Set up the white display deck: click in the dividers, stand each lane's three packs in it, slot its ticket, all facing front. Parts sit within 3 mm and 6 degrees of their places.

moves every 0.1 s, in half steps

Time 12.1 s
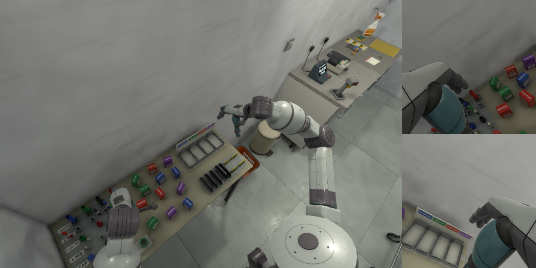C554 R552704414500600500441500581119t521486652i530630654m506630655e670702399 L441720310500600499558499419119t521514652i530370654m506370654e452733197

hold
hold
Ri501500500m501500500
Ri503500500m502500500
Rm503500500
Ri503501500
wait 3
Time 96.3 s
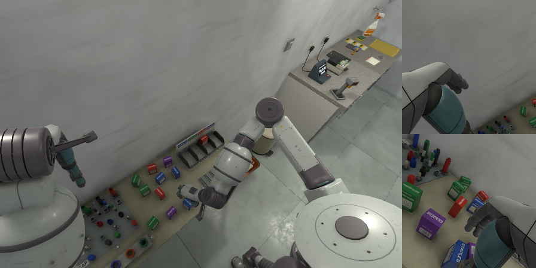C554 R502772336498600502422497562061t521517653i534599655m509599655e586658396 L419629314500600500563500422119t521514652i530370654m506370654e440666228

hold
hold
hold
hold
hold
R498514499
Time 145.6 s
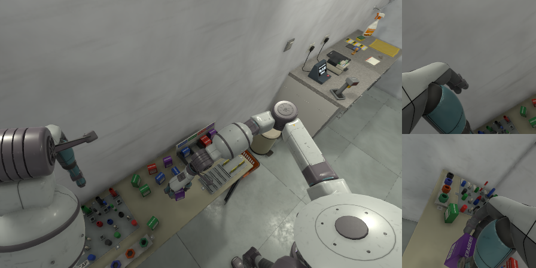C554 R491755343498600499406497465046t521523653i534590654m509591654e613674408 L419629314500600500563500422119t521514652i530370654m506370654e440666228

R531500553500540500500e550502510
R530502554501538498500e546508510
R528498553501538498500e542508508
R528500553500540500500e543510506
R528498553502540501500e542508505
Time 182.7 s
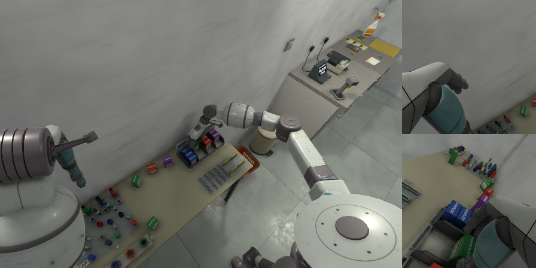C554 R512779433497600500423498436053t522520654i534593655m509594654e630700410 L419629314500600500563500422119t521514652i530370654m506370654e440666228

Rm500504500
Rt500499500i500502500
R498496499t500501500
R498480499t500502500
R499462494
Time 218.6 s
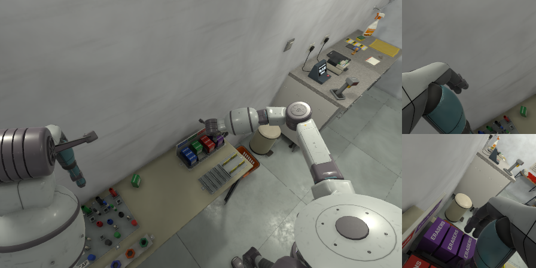C554 R553776446503600500577498563056t521519653i534596654m510596654e633678411 L419629314500600500563500422119t521514652i530370654m506370654e440666228

R496464483500498500500
R488468459500494500500
R464480442500490500500e478486498
R434490437500488500500e448490496
R409498438500486500500e424498492
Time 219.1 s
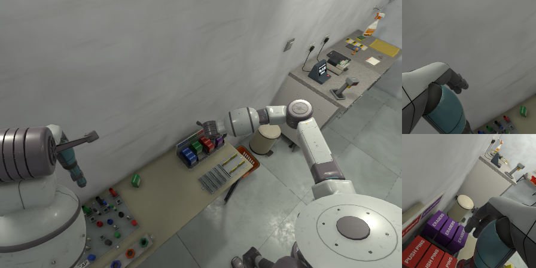C554 R546769436503600501573498568057t521519653i534596654m509597654e630674411 L420629314500600500563500422119t521514652i530370654m506370654e440666228

R403502441498484499500e419504489
R402500442498484499500e417502485
R403500444499484502500e416504483
R403500444499484502500e416506480
R402498445502484501500e416504475
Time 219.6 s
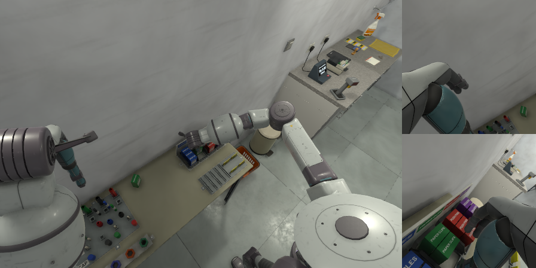C554 R520769420503600500563498578057t521519653i534596654m509597654e607675407 L419629314500600500563500422119t521514652i530370654m506370654e440666228

R402500445502484501500e414508472
R401500447499484502500e418506469
R401502447499484502500e418508465
R401500447501484503500e420506461
R401498447501486503500e416508457
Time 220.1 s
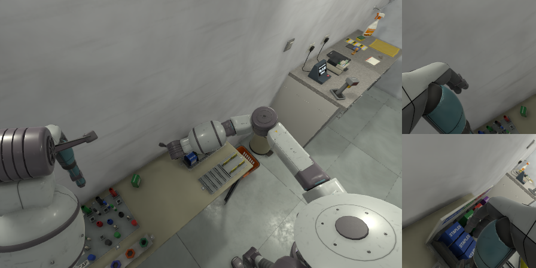C554 R497770407503600501552498585057t521519653i534596654m509597654e585677398 L419629314500600500563499422119t521514652i530370654m506370654e440666228

R402500445500484500500e418512453
R401500447502484501500e421512450
R400498449501484503500e423510446
R401502447501484503500e423512442
R401500447501484503500e424514437
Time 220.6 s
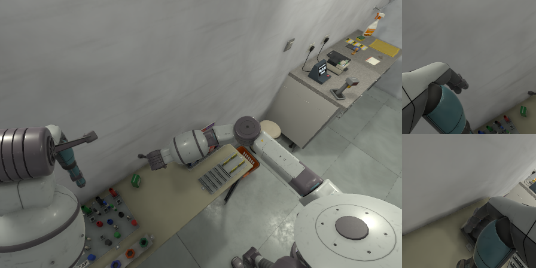C554 R471770393502600501540498592057t521519653i534596654m509597654e564680383 L419629314500600500563499422119t521514652i530370654m506370654e440666228

R401498447501484503500e431532437
R398498448501484503500e438558437
R398500448501484503500e441574432
R400502449503484502500e440576422
R405500452503486502500e444566413
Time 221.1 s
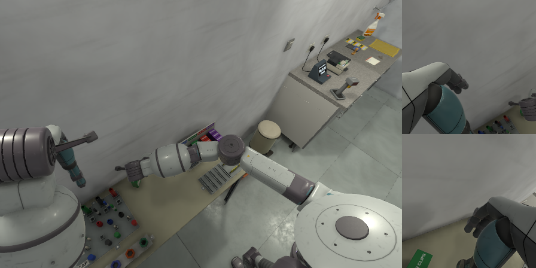C554 R442769378502600501525499597057t521519653i534596654m509597654e546694364 L419629314500600500563500422119t521514652i530370654m506370654e440666228

R411502453502486504500e445546408
R427506461502488504500e453522418
R447512471502492504500
R471514486502496501500
R487506499502498501500
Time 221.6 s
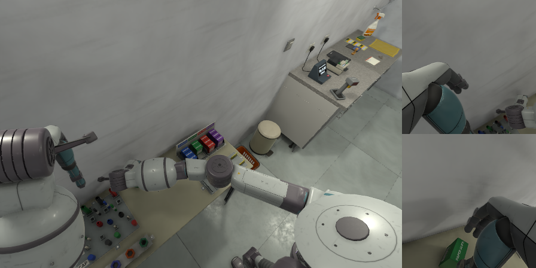C554 R425771368502600501516499599057t521519653i534596654m509597654e534701344 L419629313500600500563500422119t521514652i530370654m506370654e440666228

hold
hold
hold
hold
R498518499t500498500i500502500m500502500
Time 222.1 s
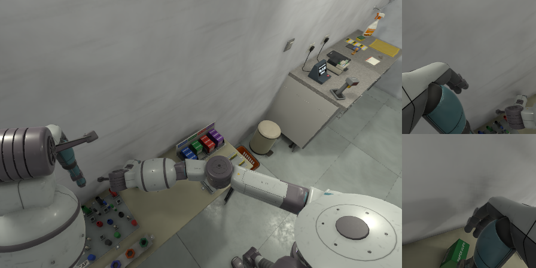C554 R425771369501600502516498599057t521519653i534596654m509597654e534701343 L419629314500600500563500422119t521514652i530370654m506370654e440666228

R498538499i500503500
R500546500499498502500
R500536500
R500520500502500501500
hold
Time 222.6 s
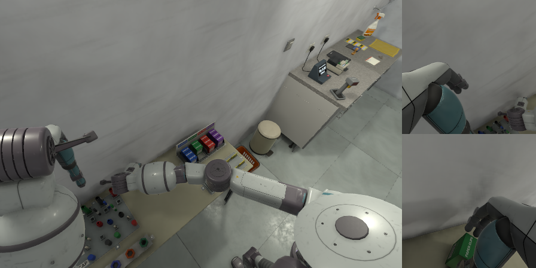C554 R425780369500600502515498599061t521518653i534599654m509599654e534706341 L419629314500600500563499422119t521514652i530370654m506370654e440666228

R500500500
hold
Rt500502500i500498500m500499500
Rt500506500i500495500m500496500
hold
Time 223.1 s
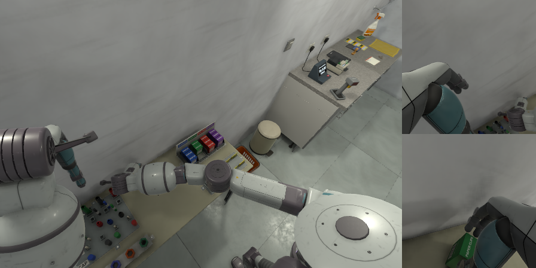C554 R425780369500600502515498599057t521519653i534597654m509597654e534706341 L419629314500600500563500422119t521514652i530370654m506370654e440666228

Ri500495500m500496500
Rt500503500i500495500m500496500
Rt500503500i500495500m500496500
Rt500498500i500501500m500496500
Rt500501500i499500500m500501500
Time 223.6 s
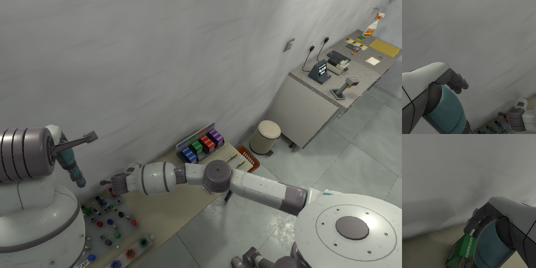C554 R425780369500600502515498599049t521522653i534592655m509592654e534706341 L419629314500600500563500422119t521514652i530370654m506370654e440666228

Rt500506500i499498500m500499500
Rt501511498i499495499m500498499
R500498500i500494499m500496499
R500482500t501510498i500493499m500494499
R500462500
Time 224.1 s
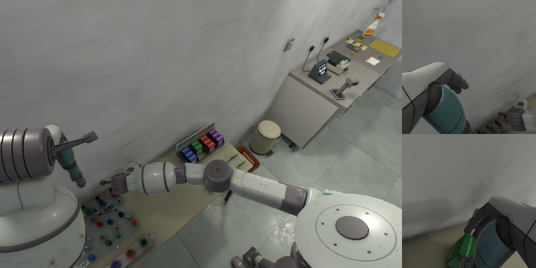C554 R425779369500600502515498599046t521525653i534592654m509592654e534705342 L419629314500600500563500422119t521514652i530370654m506370654e440666228

R500440500
R503426502e505456527
R520416510498504499500e516450546
R538414519498508499500e529452563
R566440534500514500500e548470585
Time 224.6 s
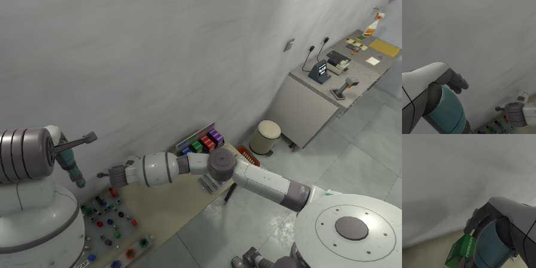C554 R428760370500600502518498598046t521524653i534591654m509591654e538695352 L419629313500600500563500422119t521514652i530370654m506370654e440666228

R590472548500518500500e563490594
R603496554498520499500e572504595
R604498556497522498500e573506586
R604504552497522498500e570494580
R602502552499522497500e570464573
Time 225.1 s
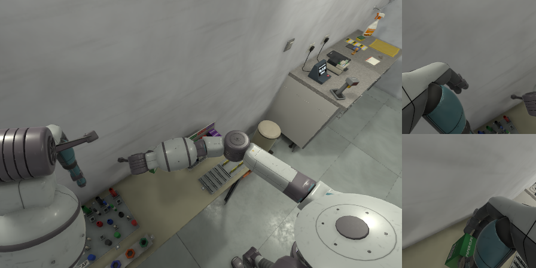C554 R451756382500600502533498594046t521524653i534591654m509591654e556693376 L419629314500600500563499422119t521514652i530370654m506370654e440667228

R603500554499522497500e567438566
R606500553499522497500e570442561
R606502553497522498500e572450555
R605502555497522498500e571458549
R604502556499522497500e574456544
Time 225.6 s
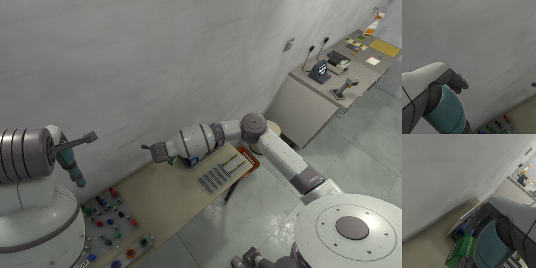C554 R480756397500600502552498585046t521524653i534591654m509591654e575679392 L419629314500600500563500422119t521514652i530370654m506370654e440666228

R603504554499522497500e569442537
R603500554498522499500e571438533
R606498553498522499500e577462535
R606500553498522496500e582488535
R602504552499522497500e581498532
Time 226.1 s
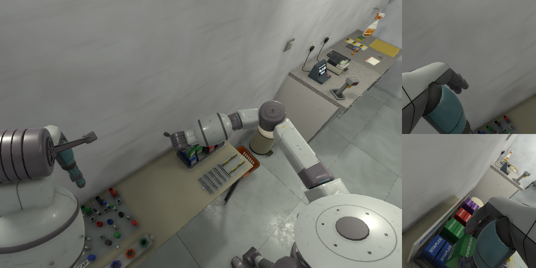C554 R507756411501600502567498574046t521524653i534591654m509591654e596669402 L419629313500600500563500422119t521514652i530370654m506370654e440666228

R592512549498520499500e573504527
R579520540498516499500e563508521
R549532524499510497500
R520540510
R502532501
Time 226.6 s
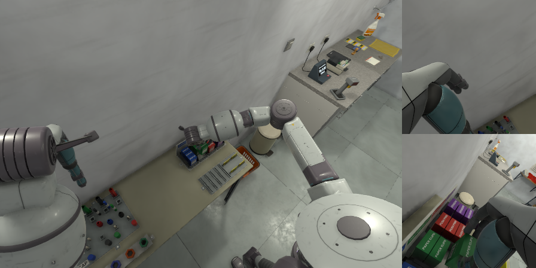C554 R524762419502600501576498565046t521524653i534591654m509591654e608672407 L420629314500600500563500422119t521514652i530370654m506370654e440666228

hold
R500500500
hold
hold
hold
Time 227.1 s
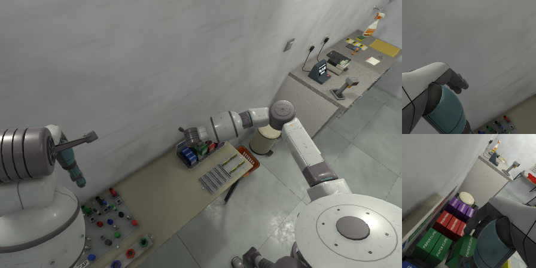C554 R524764419502600501576498565046t521524653i534591654m509591654e608673407 L419629314500600500563500422119t521514652i530370654m506370654e440666228

R494516501500502500500
R492532502500504500500
R493544503
R495544504e485520498
R498538503
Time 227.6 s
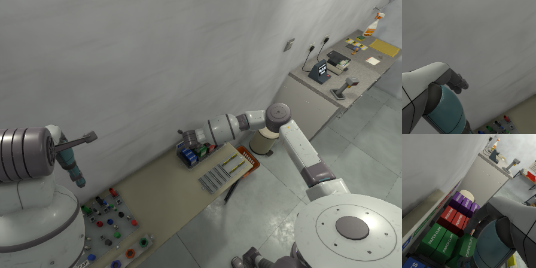C554 R522772420502600501577498564046t521524653i534591654m509591654e605678406 L419629314500600500563500422119t521514652i530370654m506370654e440666228

R499532502500500500500
R500524500
R500522500
hold
R500504500
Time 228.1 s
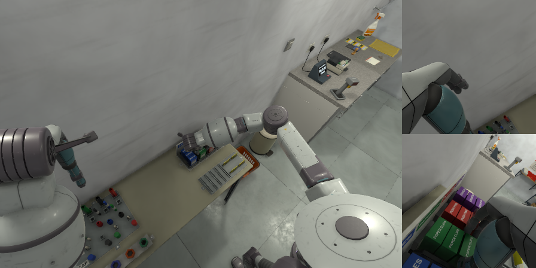C554 R522778420502600501577497564046t521524653i534591654m509591654e604681406 L419629314500600500563500422119t521514652i530370654m506370654e440666228

hold
hold
hold
Rt501507500i499496500m500496499
Rt500502500i500499500m500499500
Rt500500499i500501500m500501500
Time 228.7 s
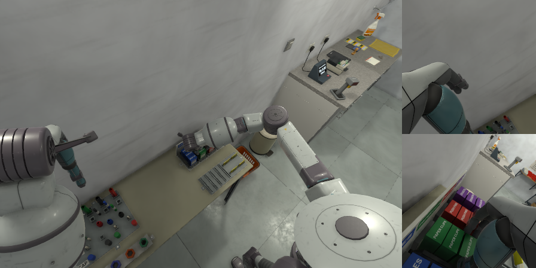C554 R522778420502600501577498564047t522524653i534591655m509591654e604681406 L419629314500600500563500422119t521514652i530370654m506370654e440666228

Rt500500499
Rt500500499i500501500m500501500
Rt500499500i500501500m500501500
Rt500497501i500503500m500503500
Rm500503500
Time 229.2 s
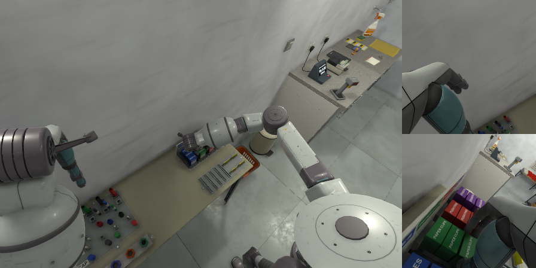C554 R522778420502600501577498564053t521520653i534594655m509595655e604681406 L419629314500600500563500422119t521514652i530370654m506370654e440666228

Rt500498500
Ri500501500
R500498500i500501500
R500482500
R500464500t500500501
R506448499500494500500e517464503
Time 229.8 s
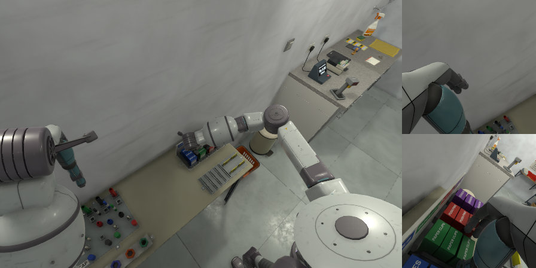C554 R522774420502600501577498564056t521519653i534596655m509596655e605680406 L419629314500600500563500422119t521514652i530370654m506370654e440666228

R517444496500486500500e527456505
R528456494501476498500
R534476491501470498500
R535494489500468500500
R531502491500470500500
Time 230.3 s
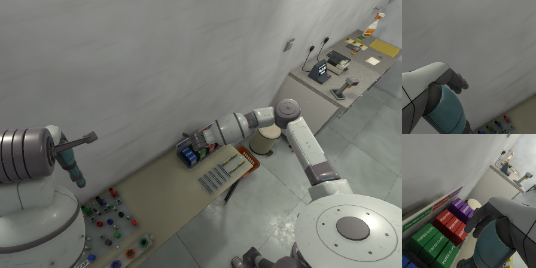C554 R529765418502600503561497579056t521519654i534596655m509596655e616671408 L419629314500600500563500422119t521514652i530370654m506370654e440666228

R525510494500478500500
R517512496500484500500
R508508495
R503502499500496500500
R500500500e498492499
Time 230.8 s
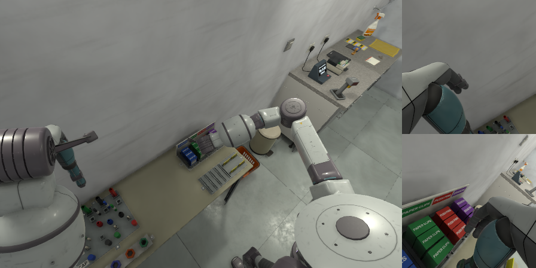C554 R533767417502600503550496586056t521519654i534596655m509596655e622671410 L419629314500600500563500422119t521514652i530370654m506370654e440666228

hold
hold
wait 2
R502500501
hold
R502500501
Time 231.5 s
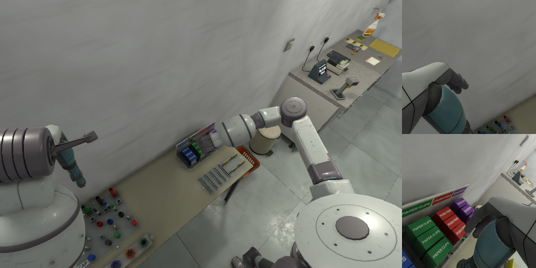C554 R533767418502600503550496586056t521519654i534596655m509596655e622670410 L419629314500600500563500422119t521514652i530370654m506370654e440666228

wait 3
Rt500499500i499502500
Rt500492501i497510502m499487494
Rt500480501i494518502m498469476
Rt501476500i493524500m499461452
Rt501476497i492519497m500474453
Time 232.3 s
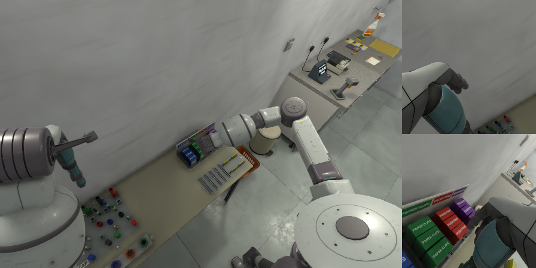C554 R533767418502600503550496586067t521502655i528615657m507565630e622670410 L419629314500600500563500422119t521514652i530370654m506370654e440666228

Rt500484497i493515496m501488468
Rm501499485
Rm501499491
hold
Rt500504501i500499500
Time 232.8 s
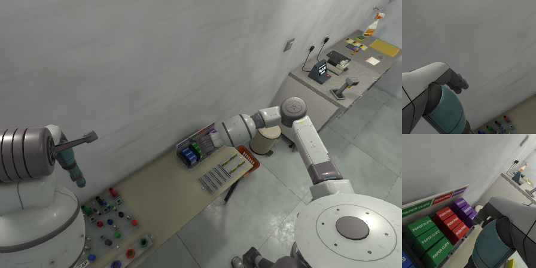C554 R533767418502600503550496586085t521486652i522629653m509555594e622670410 L419629314500600500563500422119t521514652i530370654m506370654e440666228

R502500501t500508501i500496501
R506500499500496500500t500511501i500493501
R509500496500490500500t500512500i500493500
R512500496500488500500t500511500i500493499
R514500497502486501500t500511500i500494498
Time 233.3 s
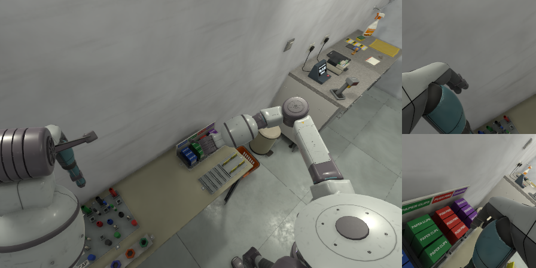C554 R535767417502600503546496589065t521499653i522617656m509554593e625669410 L419629314500600500563500422119t521514652i530370654m506370654e440666228

R517500496502486501500t500511500i500494499
R519500496501484498500t500511500i500492500
R520500494501480498500t500512500i500490500
R522500495500480500500t500511500i500489500
R523500493500480500500t500510500i500489500e541490502
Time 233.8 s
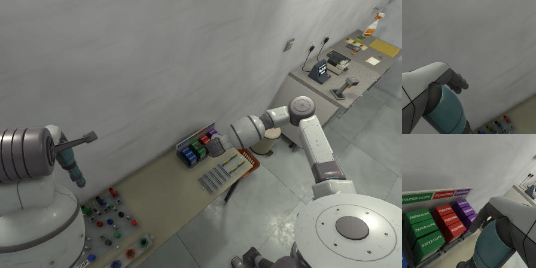C554 R540768416502600505531495595040t521518653i522602654m509554593e633668411 L419629314500600500563500422119t521514652i530370654m506370654e440666228

R523500493500480500500t500509500i500489500e539490501
R523500493502480501500t500508500i500489500e536490499
R523500493502480501500t500508500i501489500
R521498492500480500500t500508500i501489500
R523502493500478500500t500509500i501489500
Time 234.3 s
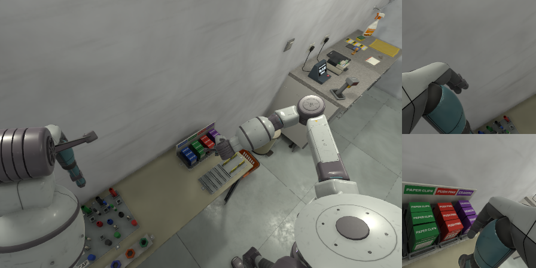C554 R546767414501600506513494599019t521530653i523586655m509554593e643666411 L419629314500600500563500422119t521514652i530370654m506370654e440666228

R522500495500480500500t500508500i500495500
R522500495500480500500t500503500i500495500
R522500495500480500500t500503500
R523500493501480503500t500501500i500498500e557522496
R521500492501480503500t501505499i501494499m500500498e560528495
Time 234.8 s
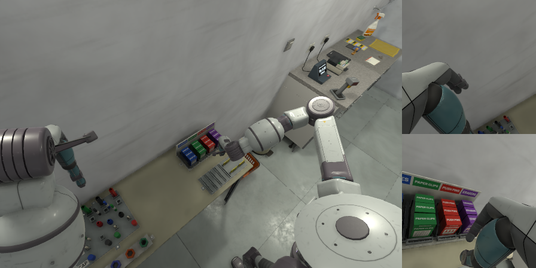C554 R551767413499600507494493600008t521537653i523578655m509554593e655667410 L419629314500600500563500422119t521514652i530370654m506370654e440666228

R525504494500480500500t500499500i500499500m499500500
R522502495502478501500t500503499i500497499
R522506495502478501500t500499501i500503501m500500501
R521506492499480502500
R523508493499480502500e558526487
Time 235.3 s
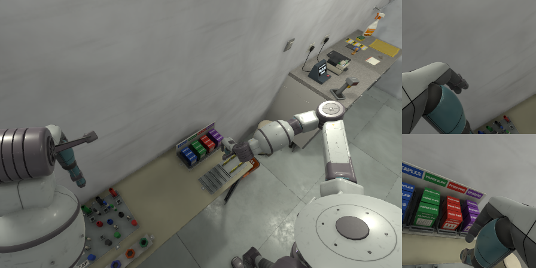C554 R557768411498600507475492597006t522539653i524577655m509554592e669671408 L419629314500600500563500422119t521514652i530370654m506370654e440666228

R522510495500480500500e562532487
R524516496500480500500
R521516497501480503500
R520524494501482503500
R519528493501484503500
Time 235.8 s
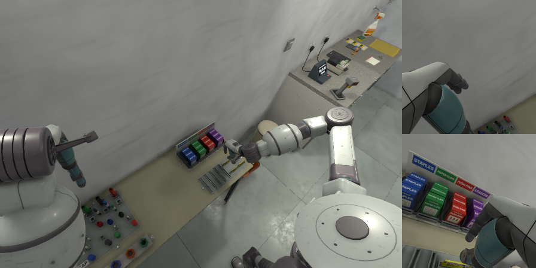C554 R563773410496600507458492590007t522538654i524577655m509554592e682677404 L419629314500600500563500422119t521514652i530370654m506370654e440666228

R515532495500486500500e534532488
R511534498500490500500e524534492
R506530502
R503526499499498502500
R498514499
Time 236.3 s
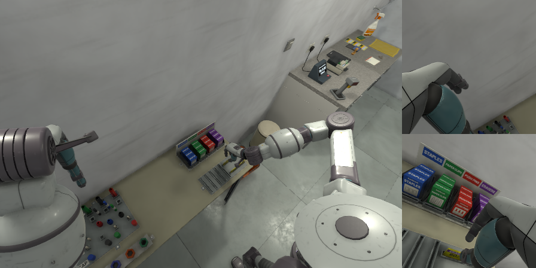C554 R566780410495600507451491587007t522538654i524577655m509554592e686683403 L419629314500600500563500422119t521514652i530370654m506370654e440666228

hold
R500502500
hold
hold
R500510500
R499524497499500497500
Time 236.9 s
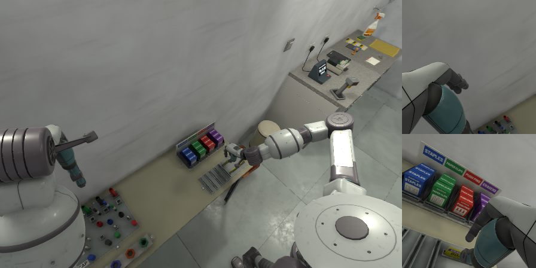C554 R566781410495600507451491587007t522538654i524577655m509554592e686684403 L419629314500600500563500422119t521514652i530370654m506370654e440666228

R499532497
R498532499
R501524498
hold
R500500500
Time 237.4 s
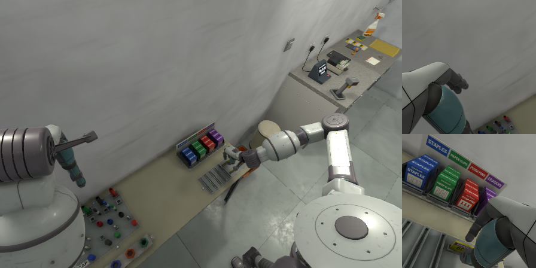C554 R566788409496600507451492587007t522538654i524577655m509554592e684687404 L419629314500600500563500422119t521514652i530370654m506370654e440666228

R500500500
hold
hold
Rt500504500i500497500
Rt499507500i500494500
Ri500494500
